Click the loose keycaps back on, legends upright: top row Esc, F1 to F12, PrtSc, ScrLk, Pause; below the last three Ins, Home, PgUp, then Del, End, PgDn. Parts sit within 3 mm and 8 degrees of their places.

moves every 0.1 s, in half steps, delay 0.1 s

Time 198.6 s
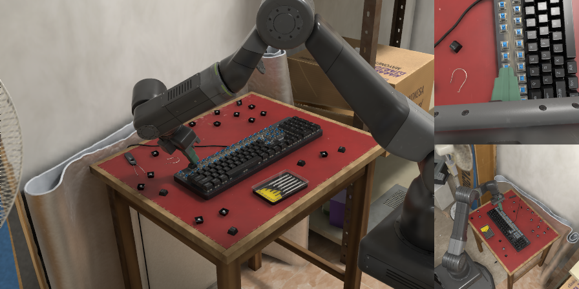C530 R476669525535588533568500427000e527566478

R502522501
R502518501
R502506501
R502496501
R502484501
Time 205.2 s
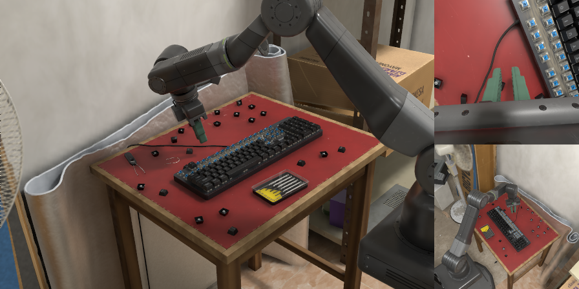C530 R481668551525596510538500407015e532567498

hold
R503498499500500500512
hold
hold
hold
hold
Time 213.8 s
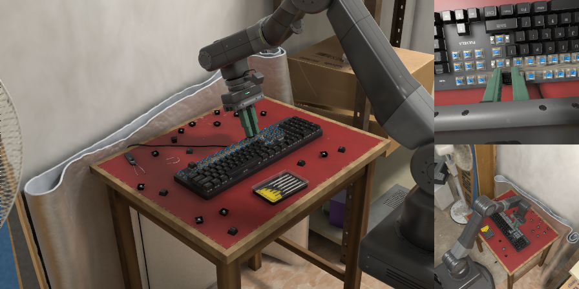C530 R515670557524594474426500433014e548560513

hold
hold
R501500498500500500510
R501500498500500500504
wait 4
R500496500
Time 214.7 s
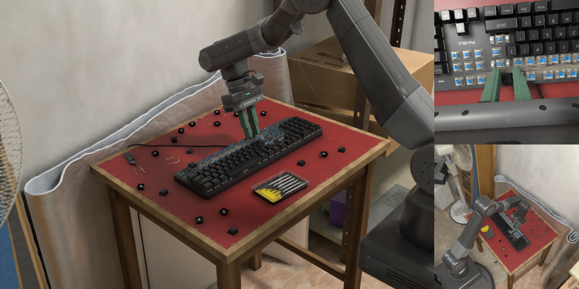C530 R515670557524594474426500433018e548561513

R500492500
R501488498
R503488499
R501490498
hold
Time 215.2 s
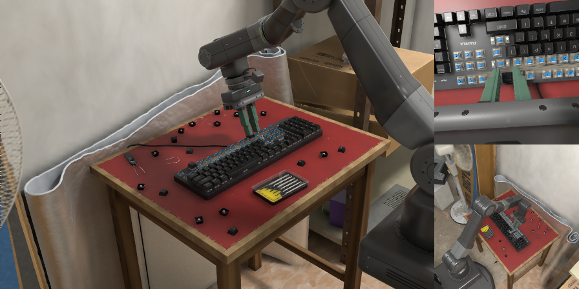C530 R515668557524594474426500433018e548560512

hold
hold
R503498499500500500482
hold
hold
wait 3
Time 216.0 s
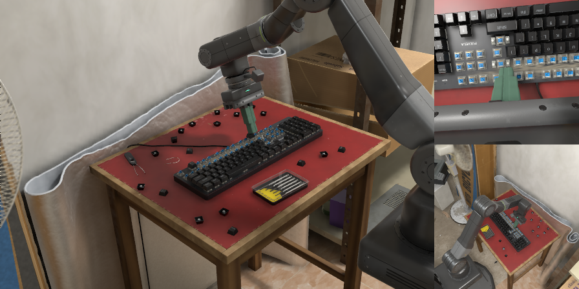C530 R515667557524594474426500433000e549560512

R500502500
R500506500
R501512498
R501518498
R501520498
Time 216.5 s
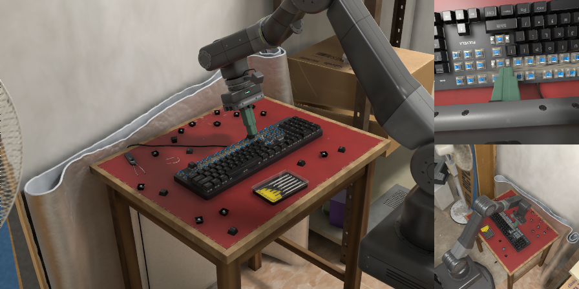C530 R515669557524594474426500433000e548560513

R501522498
R501518498
R502506497
R502496497
R502484497
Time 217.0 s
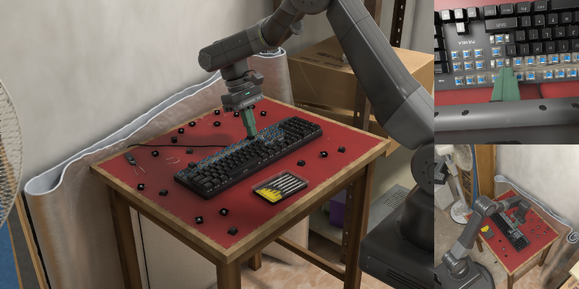C530 R515670557524594474426500433000e548561513

R501480498
R501486498
hold
hold
hold
R503494517509496508527
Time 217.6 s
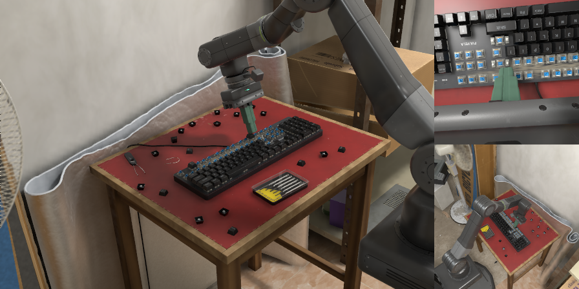C530 R515667557524594474426500433000e549560512

R503490538518490519500
R506490559529484532500
R505494575537478542500
R506498585541476547500
R506504588541476551500
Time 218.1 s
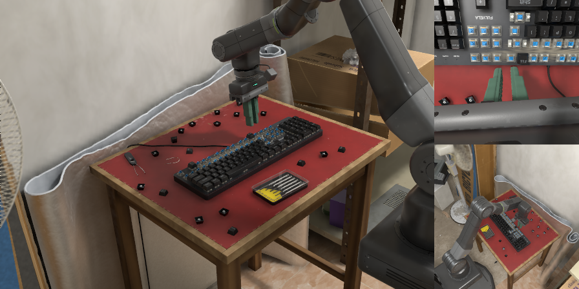C530 R516666571500600498436499423027e559552510

R506512588539476553500
R507516584535476552500
R505516568527482542500
R506516549519488529500
R502510526511494517500
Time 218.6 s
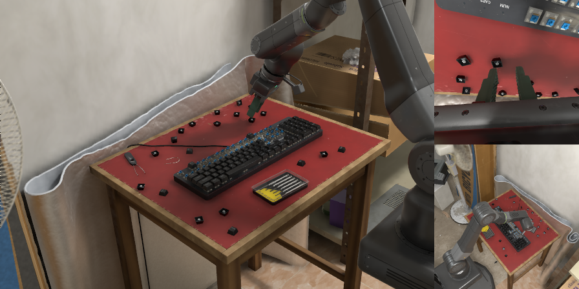C530 R517669590460589521452499412027e567551517

R502502508
hold
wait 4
R499500497
hold
hold
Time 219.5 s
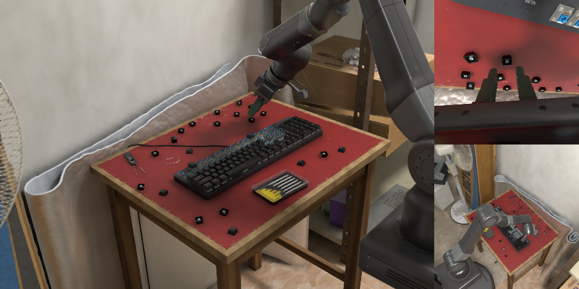C530 R517671594453585524455500411027e569553520

hold
R501510496500494500500
R502522494500490500500
R503526495502490501500
R503520495502492501500
R502510497
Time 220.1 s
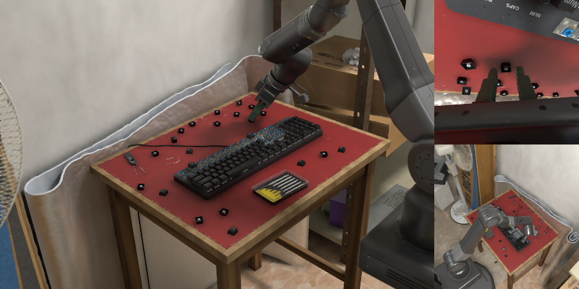C530 R517675593451585521460500408027e568555523

hold
R501500498
hold
R501498498500500500488
hold
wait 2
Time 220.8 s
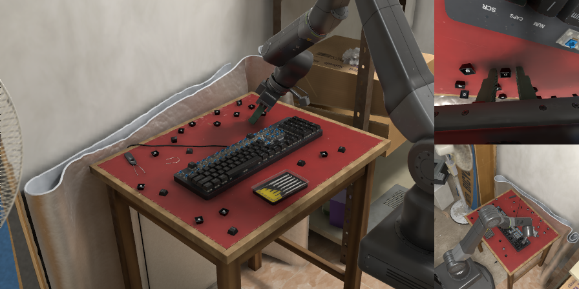C530 R517676593451585520461500408022e568555523

hold
hold
R501498498499500497500
R501494498497498491500
R501488496492494483500
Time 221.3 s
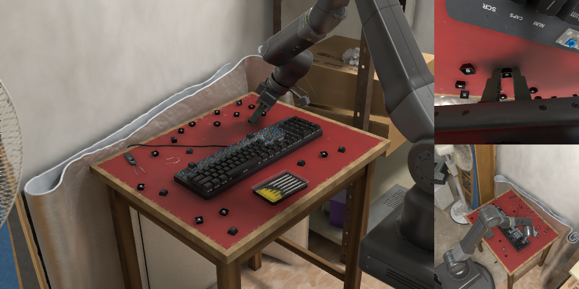C530 R517676593453586519462500408017e568555523

R500488493486488467500
R503490492481484449500
R506494492480482439500
R506496492483482436500
R506498492485482435500
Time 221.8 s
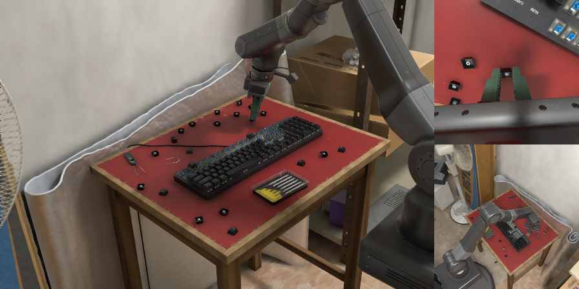C530 R518674591495600501475500403017e557562523

R506498492487482433500
R506500492488482435500
R506502492490482436500
R507508493492482440500
R506512492495484449500
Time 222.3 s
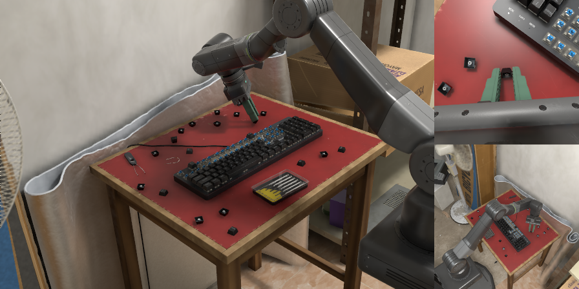C530 R519674590552585496491500400017e538582527

R504512493497490469500
R503512495497496486500
hold
hold
hold
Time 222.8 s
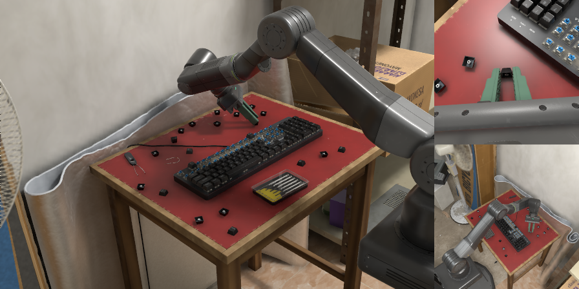C530 R519675589565576497496500400017e533589527

R501498498500500500500
hold
hold
R503500499
hold
hold
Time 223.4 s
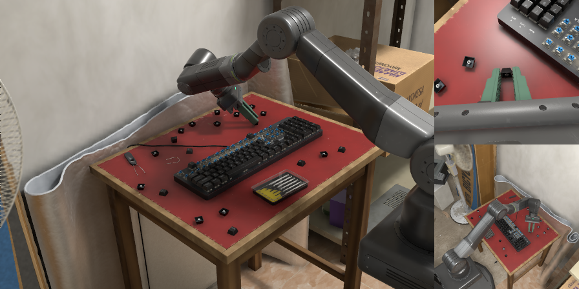C530 R519675589565576497496501400017e533589527

R501498498500500500510
hold
hold
hold
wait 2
R503500499501500510500
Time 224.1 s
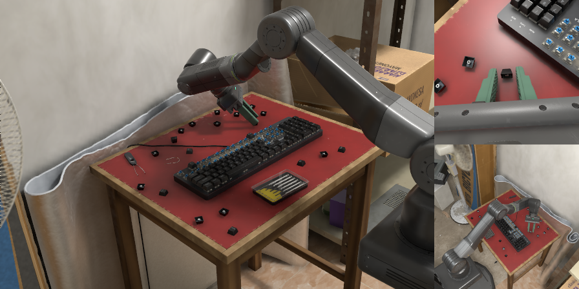C530 R519675589565576497496500400027e533589527

R504502498499500526500
R506498499500502543500
R503494499503502560500
R501492498504502570500
R499492497505502573500
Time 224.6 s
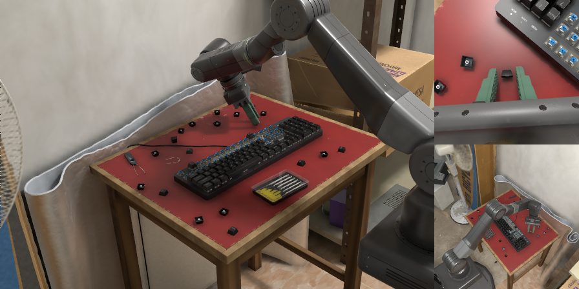C530 R520675589534594498495500400027e547570524

R498496499505502573500
R500496500505502573500
R501498498505502573500
R501500498505502573500
R502502501504502563500
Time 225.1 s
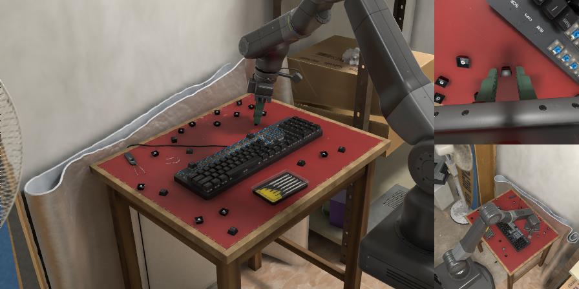C530 R520675589468595501494499400027e567556524

R501504503505502547500
R498506499504500527500
hold
hold
R499498497499500502500
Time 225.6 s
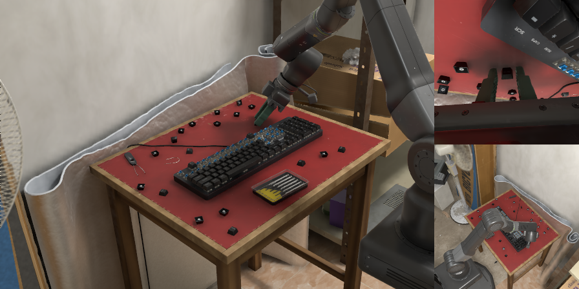C530 R520676589442582504493500400027e572557528

hold
R500498500
R500498500500500500488
hold
hold
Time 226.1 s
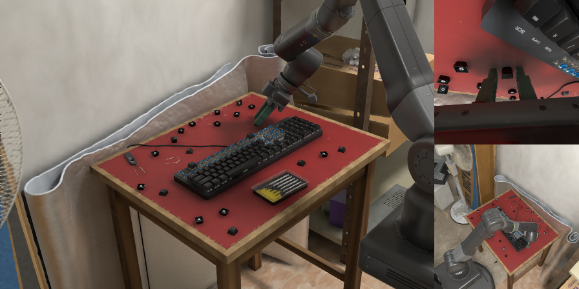C530 R520676589442581504493500400027e573557528

hold
hold
hold
R499494497502498494500
R501490496500496486500
R498488492498492470500
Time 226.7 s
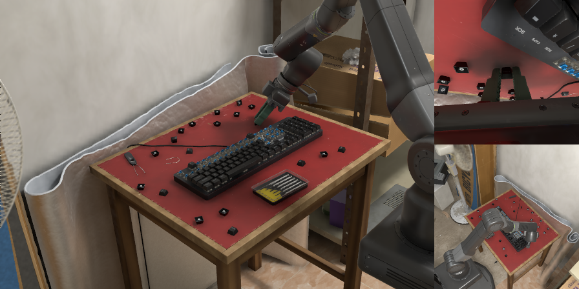C530 R520676589443582504493500400017e572557527

R499490490497486450500
R498492489500484435500
R499496490502484429500
R499498490504482428500
R499500490507482428500
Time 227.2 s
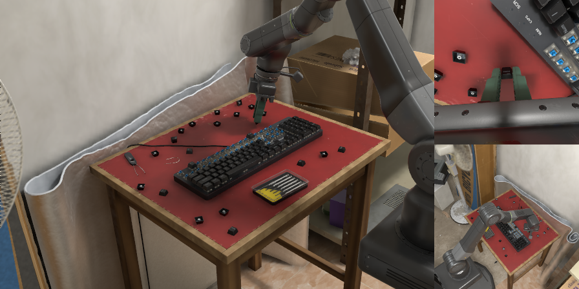C530 R519673587492600499507499400017e557560521

R499500490509482429500
R499502490512482428500
R502504489514484432500
R502508489514484435500
R501508491513486448500
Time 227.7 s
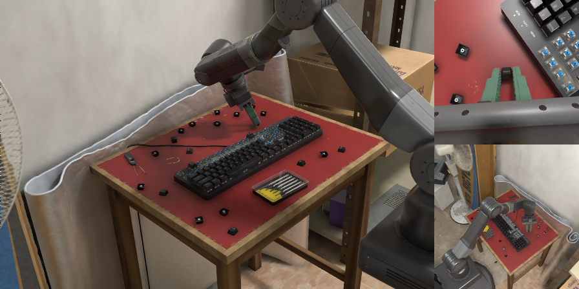C530 R519674585552584512522500402017e537576519

R501510496508492469500
R504506498504496486500
R504504498
hold
hold
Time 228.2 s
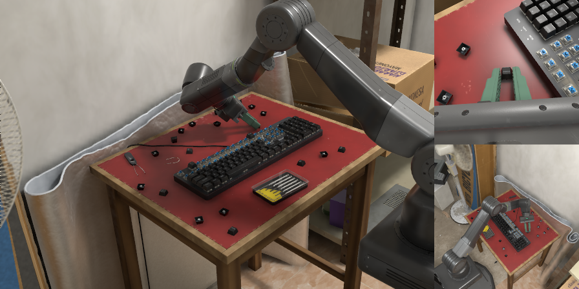C530 R519676584568571520528500404017e532581518

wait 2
R502500501
hold
R503500499
R503500499
hold
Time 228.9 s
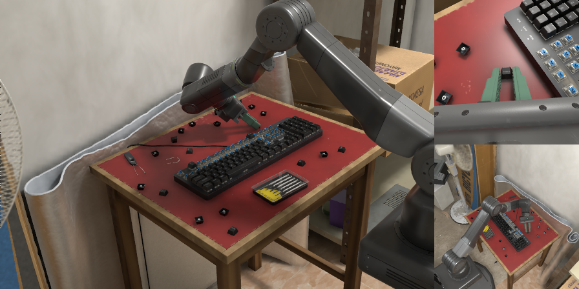C530 R519676584567571520528500404017e532581518

hold
R501498498500500500510
hold
hold
hold
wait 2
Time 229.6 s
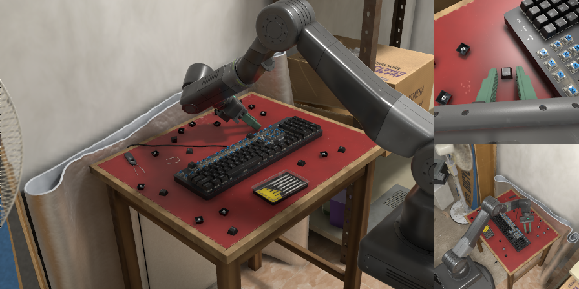C530 R519676584568571520528500404027e532581518

hold
hold
R509500501494500516500
R512500503492500531500
R517496504490502537500
R513498502491502535500
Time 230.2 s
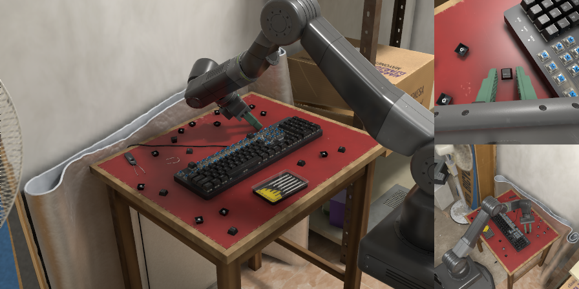C530 R521676585557581516528500404027e538574519

R509498501494500523500
hold
hold
hold
hold
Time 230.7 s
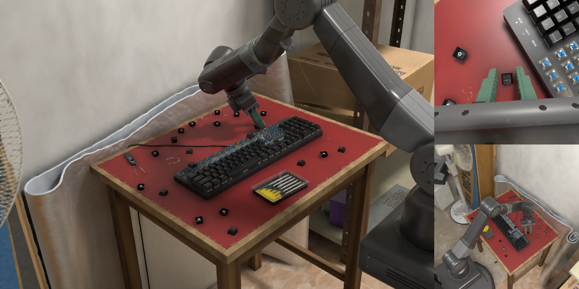C530 R522676585546588513528500404027e542570519

R501498498500500500485
hold
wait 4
R501496498
R501488498
R502476497500506500500
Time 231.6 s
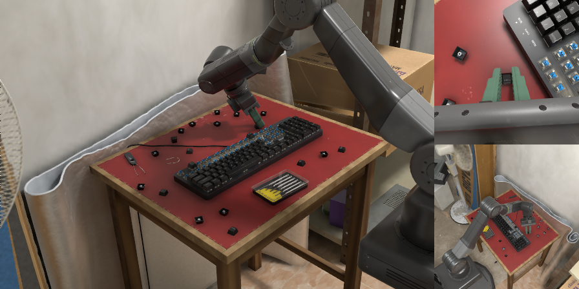C530 R522676585546588513528500404015e542570519

R505462489500514500500
R509450479500530500500
R515442467500548500500
R518448459500560500500
R517460456500564500500
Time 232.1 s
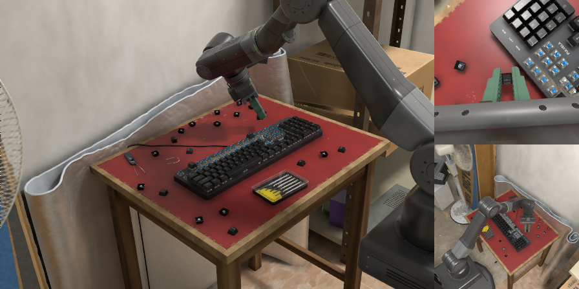C530 R524665581548588503506500400015e545566517

R518476454498566499500
R518486454497566501500
R517500453497566501500
R517516456500564500500
R514528464500552500500
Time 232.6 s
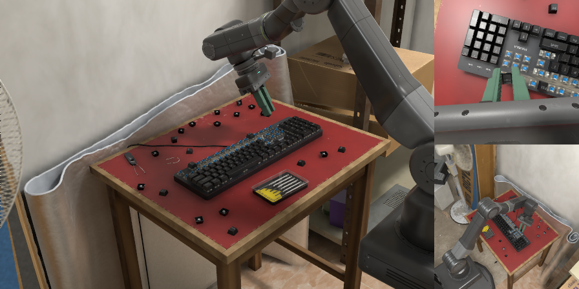C530 R529660568539588473443500418015e551561518

R509532475500536500500
R504526486500520500500
R502512494
R502502497
hold
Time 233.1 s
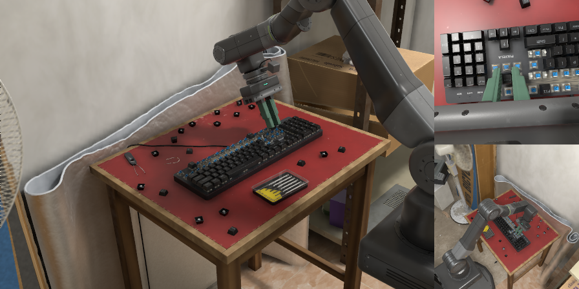C530 R530667563532588465426500433015e552562519

hold
R501502498
R501506498
R503510499
R503512499
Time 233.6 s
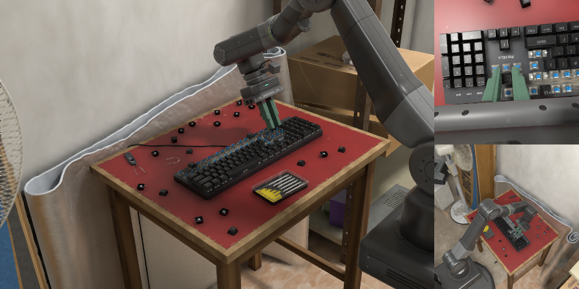C530 R531668563532588465426500433015e552562520

R501510498
R501506498
hold
hold
R501500498500500500504
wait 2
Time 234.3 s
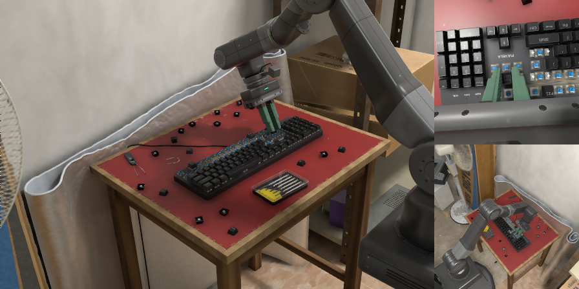C530 R531670563532588465426500433015e552563520

hold
hold
R501494498
R501490498
R500486500
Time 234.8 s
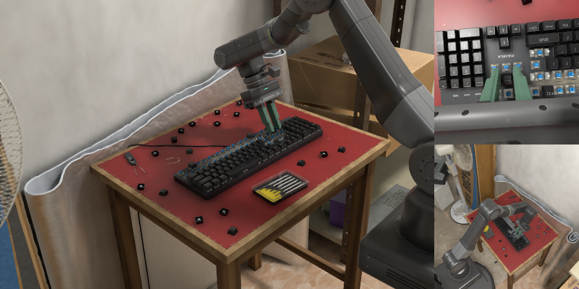C530 R531669563532588465426500433019e552562520

R500488500
R501492498
hold
hold
hold
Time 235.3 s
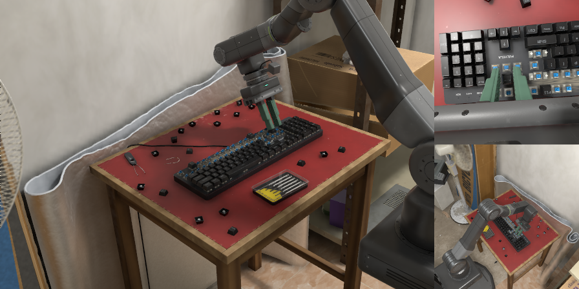C530 R531667563532588465426500433019e552562519

R500498500500500500481
hold
hold
hold
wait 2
R503502499
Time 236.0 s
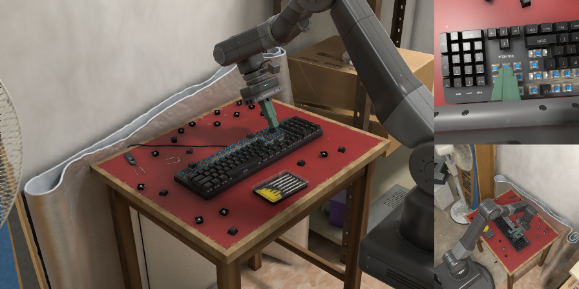C530 R530667563532588465426500433000e552562520

R503506499
R501512498
R501518498
R501520498
R501522498
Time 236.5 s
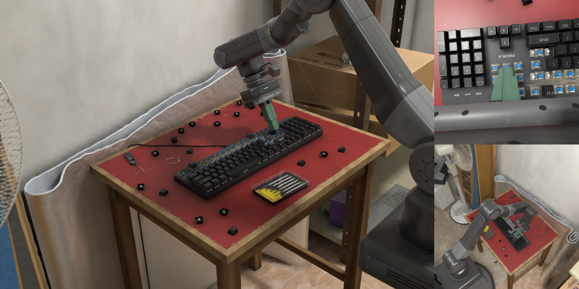C530 R531669563532588465426500433000e551563520

R501518498
R501508498
R501496498
R501486498
R501482498
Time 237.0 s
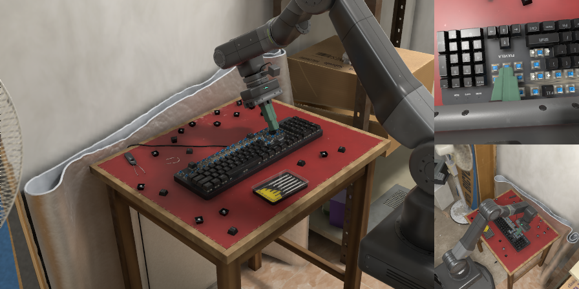C530 R531669563532588464426500433000e552563520

R501488498
R501494498
hold
hold
hold
R510490478500496500527
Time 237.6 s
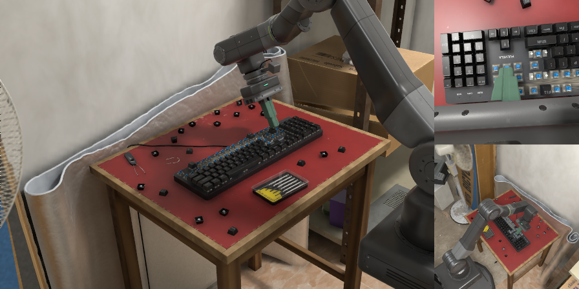C530 R531667563532588465426500433000e552562519

R521482454500490500500
R536482423500484500500
R548494402500478500500
R553510391500476500500
R551522395500476500500
